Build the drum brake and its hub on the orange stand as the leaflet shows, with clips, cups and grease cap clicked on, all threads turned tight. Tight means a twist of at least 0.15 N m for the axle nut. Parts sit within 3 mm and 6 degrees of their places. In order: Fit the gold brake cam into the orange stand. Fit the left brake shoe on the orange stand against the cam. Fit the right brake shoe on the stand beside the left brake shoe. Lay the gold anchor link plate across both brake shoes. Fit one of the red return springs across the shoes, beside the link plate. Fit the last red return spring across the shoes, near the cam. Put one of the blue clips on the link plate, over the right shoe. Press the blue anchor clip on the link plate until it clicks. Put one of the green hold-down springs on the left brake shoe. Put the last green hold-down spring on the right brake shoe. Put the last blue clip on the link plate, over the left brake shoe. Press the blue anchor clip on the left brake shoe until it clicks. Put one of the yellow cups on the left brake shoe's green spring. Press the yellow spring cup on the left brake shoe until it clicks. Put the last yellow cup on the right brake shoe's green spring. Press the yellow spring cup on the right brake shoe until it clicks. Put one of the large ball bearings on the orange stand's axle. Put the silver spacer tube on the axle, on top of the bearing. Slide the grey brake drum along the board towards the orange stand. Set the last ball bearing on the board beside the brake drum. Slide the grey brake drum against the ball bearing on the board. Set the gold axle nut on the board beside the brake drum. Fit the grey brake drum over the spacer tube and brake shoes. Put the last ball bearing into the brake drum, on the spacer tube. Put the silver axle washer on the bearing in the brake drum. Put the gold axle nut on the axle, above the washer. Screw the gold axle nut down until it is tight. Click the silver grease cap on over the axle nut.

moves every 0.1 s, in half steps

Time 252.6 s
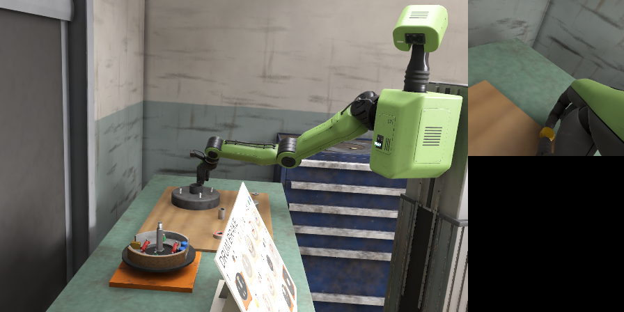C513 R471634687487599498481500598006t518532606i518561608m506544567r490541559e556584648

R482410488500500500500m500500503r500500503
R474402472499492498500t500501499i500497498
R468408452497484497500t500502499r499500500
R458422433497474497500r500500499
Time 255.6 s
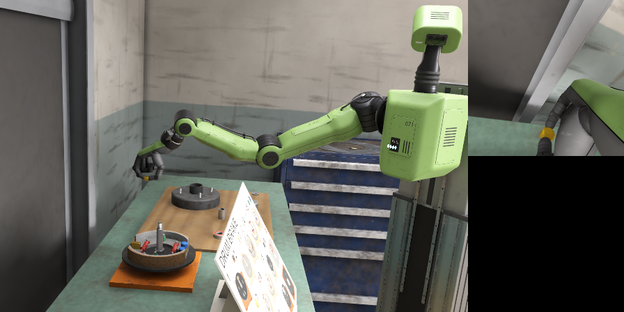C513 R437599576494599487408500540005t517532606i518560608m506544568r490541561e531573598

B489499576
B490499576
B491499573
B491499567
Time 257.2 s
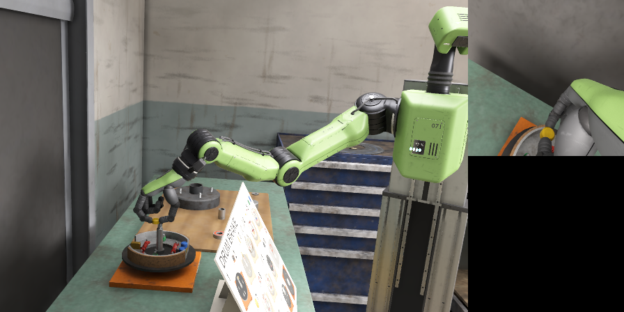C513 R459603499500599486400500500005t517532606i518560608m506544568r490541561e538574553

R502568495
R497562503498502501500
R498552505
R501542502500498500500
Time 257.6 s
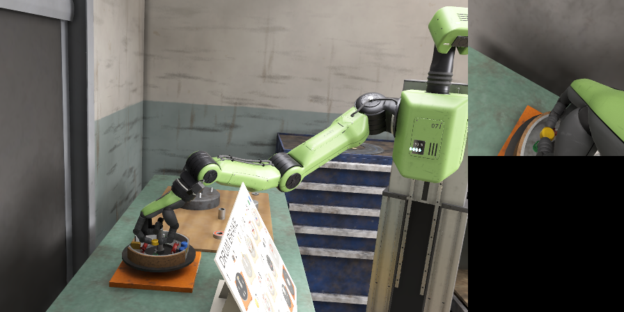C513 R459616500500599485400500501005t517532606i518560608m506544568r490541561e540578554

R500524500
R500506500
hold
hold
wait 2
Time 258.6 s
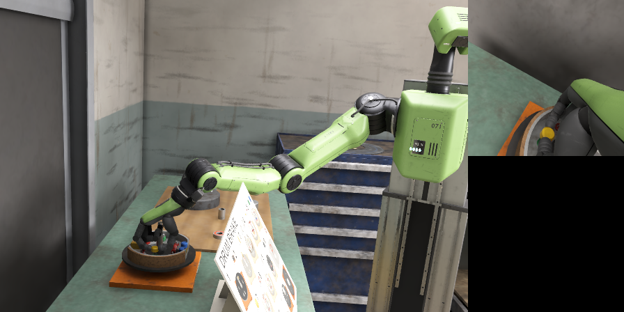C513 R458620500500599485400500501005t517532606i518560608m506544568r490541561e540579555

R502514499
hold
hold
hold
Ri500498500
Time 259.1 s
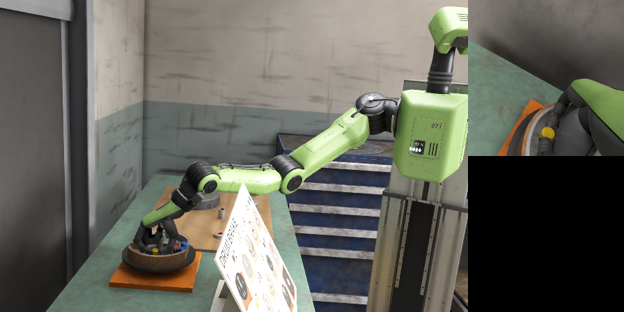C513 R459621500500599485400500501005t517532606i518560608m506544568r490541561e541580555

Rt500499500i500499500
Rt500498500i500501500
Rt500497501i500503500
Rt500497500
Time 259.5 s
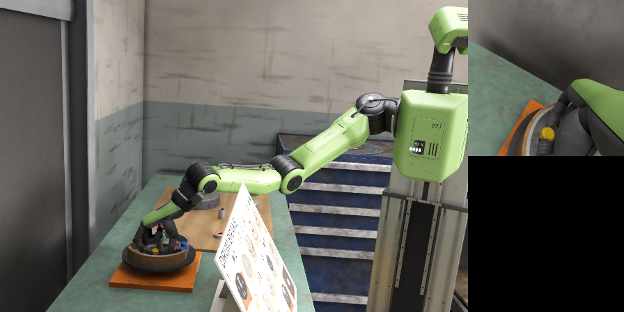C513 R459621500500599485400500501009t517529607i518563608m506544568r490541561e541580555

Ri500502500
Rt500500499i500502499m500500503r500500502
Rt500501500m500500504r500499504
R500496500m500500504
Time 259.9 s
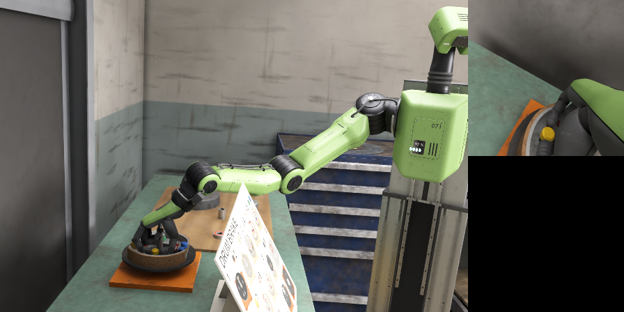C513 R459621500500599485400500501011t517529606i518565607m506543572r490540564e541580555

R500488500m500500503r500500503
R500484500t500501499i500499500
R503486501t500504498i500497499m499500500r500501500
R503492501t500501500i499500500m500500501r500500501
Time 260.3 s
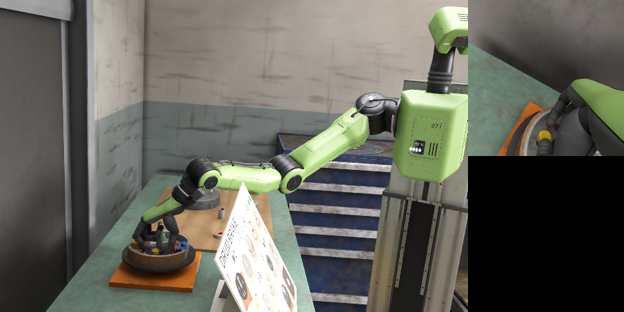C513 R459618500499599485400500501008t517531605i518564607m506543573r490541566e540579555

Rt500503499i500498499m500500499r500500499
Rt500501501i500498501m500500501r500499500
Rt500501500i500498500m500501500
R500498500t500501501i500498501m500500501r500500501
Rt500503500i500495500
Rt500504500
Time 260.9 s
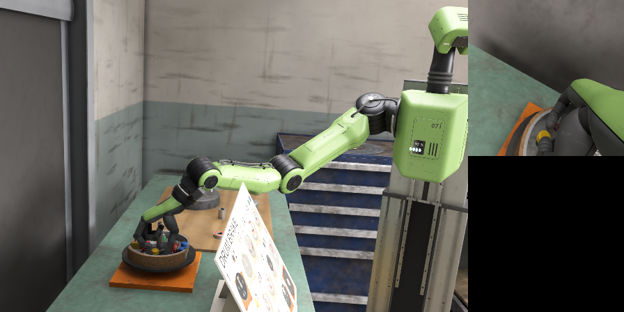C513 R459618500499599485400500501004t517533606i518561608m506543574r490540566e540579555

R500500500i501495500
Rt500502500i501495500
Rt500502500i501495500
Rt500497500i500495500
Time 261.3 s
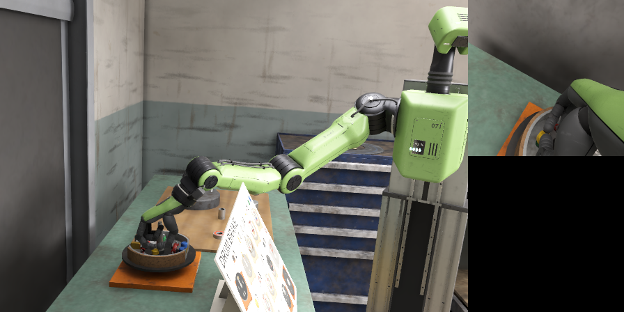C513 R459618500499599485400500501000t517537606i519554608m506543574r490540566e540579555

Rt500500499i500498499r500500499
Rt500501500i500498499r499500500
R500502500t500504501i500499500r499500500
R500510500t500504501r500500501
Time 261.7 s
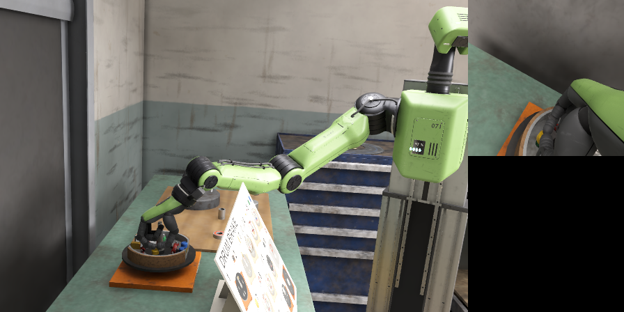C513 R459618500499599485400500501000t517537606i519552607m506543574r490540566e540579555

R500518500t500505500i500499500r501500500
R502526499t500504500
R502534499502498499500t500499500
R501536502t501502499i501496498m500500499r500500499
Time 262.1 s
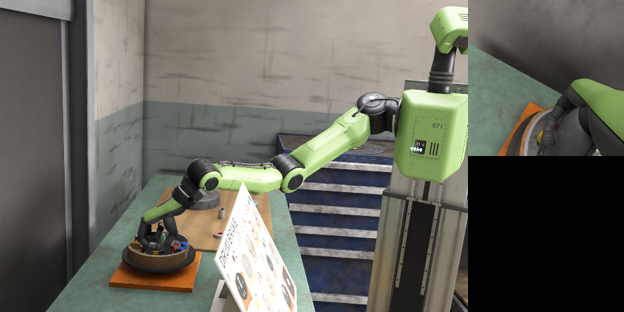C513 R459619500498599484400498500000t517540605i519552607m506543574r490540566e540579555

Rt501505498i501494497m500500497r500500497
Rt501507498i501493497
Rm500500497r500500497
Rm500500497r500500497
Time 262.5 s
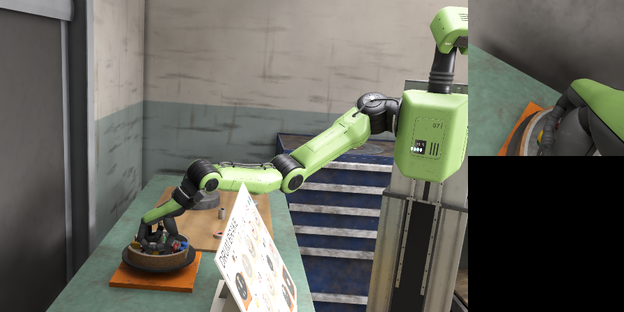C513 R459619500498599484400498500000t518540604i519551606m506543571r490540563e540580555

Rm500500497
R502528499m500500497r500500497
R502518499m500500497
R500502500501502497500t501506498m500500497r500501497
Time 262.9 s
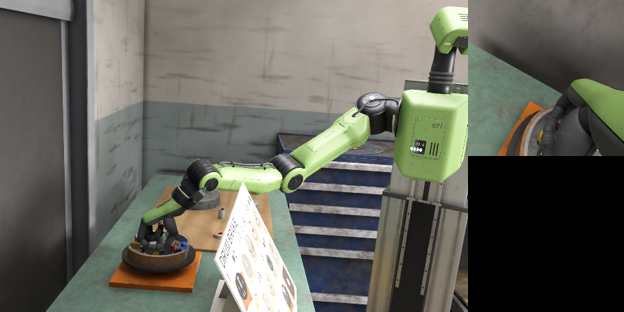C513 R459619500499599484400499500000t517540604i519551606m507543567r490540559e540579555

R500482500m500500497
R502460499502502499500
R503444501t501501499i500500499m500500501r500500501
R501448502500502500500t500493501i499510501m500500505r500499505
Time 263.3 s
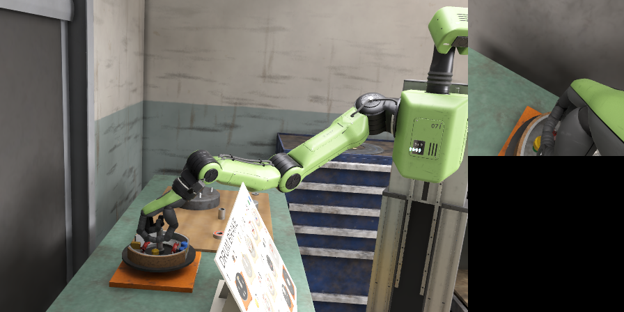C513 R459612500499599485400500501000t517540605i519551607m507543565r490541558e539578555

R500470500t500487502i498517501r500499508
Rt500488502i498515501m500500508
Rt500491501
Rt499496499
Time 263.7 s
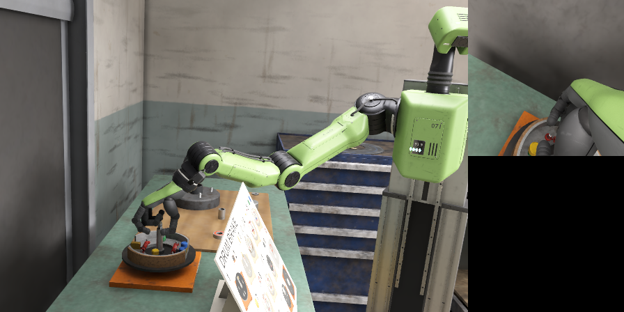C513 R459608500499599485400500502013t518527607i517567608m507543573r490540565e539577554

R500498500
R500490500e500492500
R500476500e500478500
R500462500e500464500
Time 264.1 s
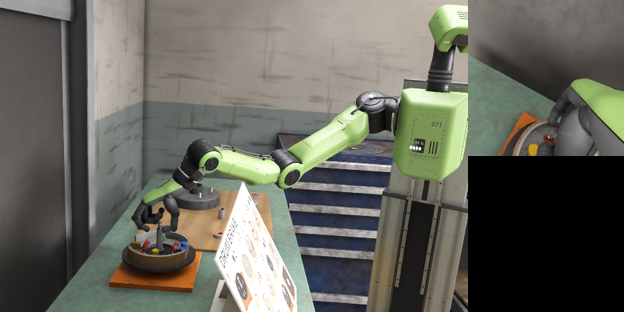C513 R459606500500599485400500502016t517525606i517568608m507543574r490540566e539575554

R501450502e500456500
R501448502e500456500
R500456500e500460500
R502466499e500464500
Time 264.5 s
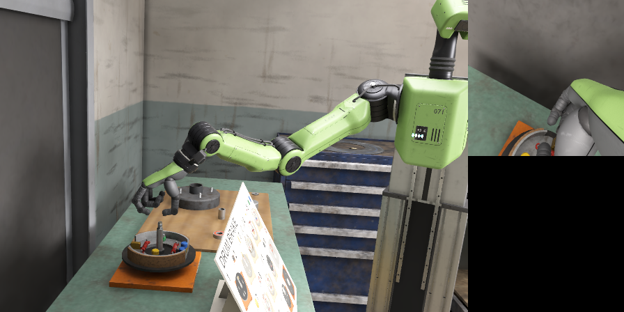C513 R459595500499599485400500502016t517525606i517568608m507543574r490540566e539565554

R502464499e500462500
R502460499e500460500
R500462500e500460500
R500476500e503466501
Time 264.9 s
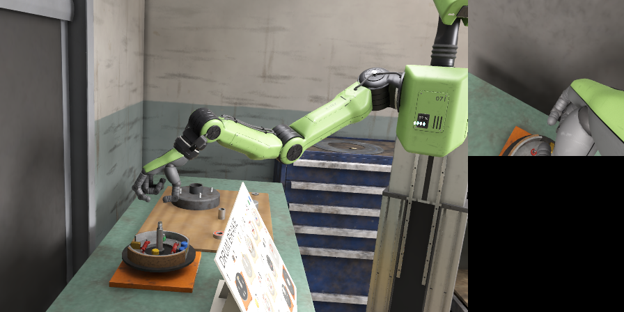C513 R459587500499599485400500502016t517525606i517568608m507543574r490540566e539557554

hold
hold
hold
hold
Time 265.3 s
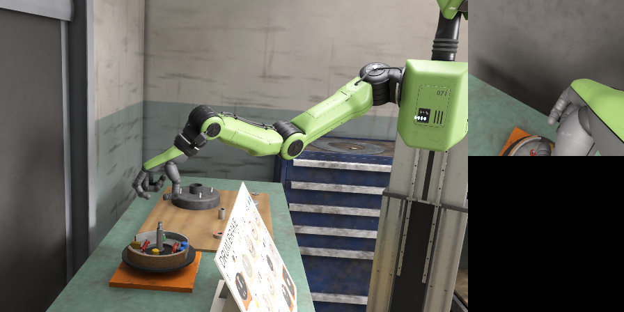C513 R459587500500599485400500502016t517525606i517568608m507543574r490540566e539555554

R500496500
B499500498
B495500486
B489500468
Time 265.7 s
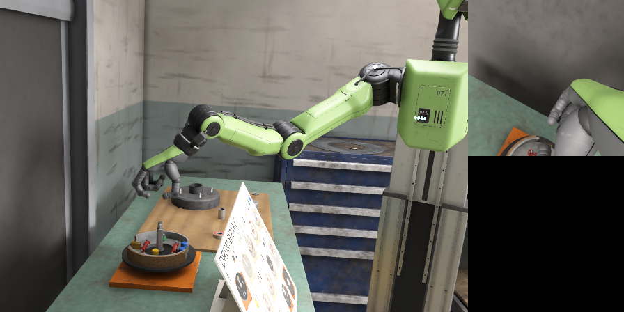C513 R458586503499599485400500503016t517525606i517568608m507543574r490540566e539554557

R500498506 B484501454
R499496509 B484501452
B487500462
R502500493 B493500481
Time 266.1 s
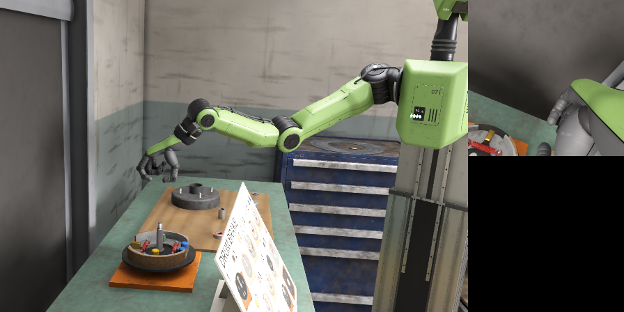C513 R453586536497599485401500517016t517525606i517568608m507543574r490540566e540554577

hold
R501502491
hold
hold
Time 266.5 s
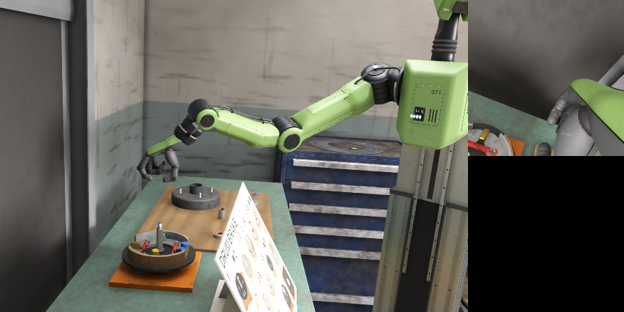C513 R453586536497599485402500517016t517525606i517568608m507543574r490540566e541554578

hold
hold
hold
hold
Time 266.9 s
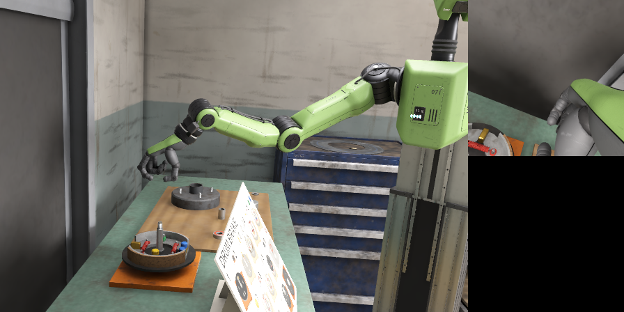C513 R453586536497599485402500517016t517525606i517568608m507543574r490540566e541554578

hold
R518522525500510500500
R539546549503518501500
R556558566503522501500
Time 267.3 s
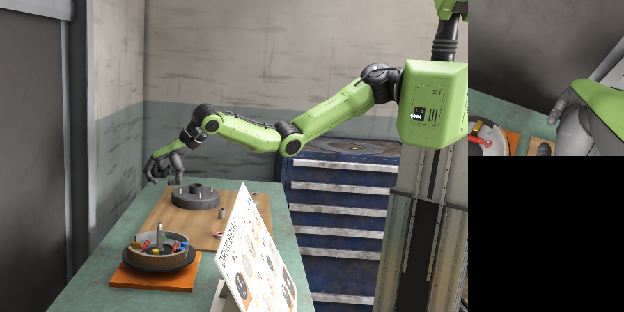C513 R457591542496599486403499524016t517525606i517568608m507543574r490540566e543561584

R565558571503524501500
R575556569503522503500
R580552567503518503500
R588546564503516503500
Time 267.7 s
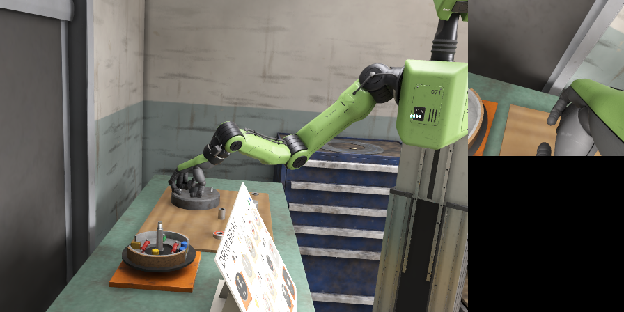C513 R473603557491599489408496539016t517525606i517568608m507543574r490540566e553574603

R591542561503514503500
R594540558501510504500
R596536557501508502500
R600532553
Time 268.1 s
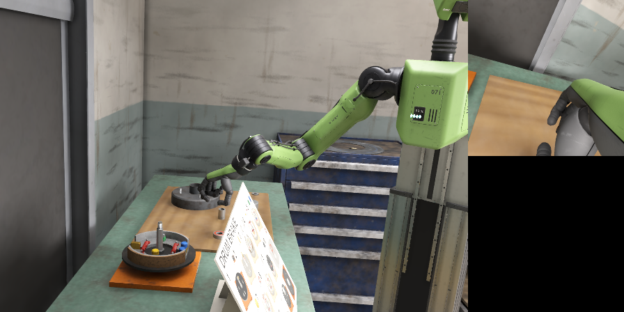C513 R493611570487599491412493546016t517525606i517568608m507543574r490540566e563579624

R602530550502502499500
R603530548499498498500
R604530545499492496500
R603534543498486494500
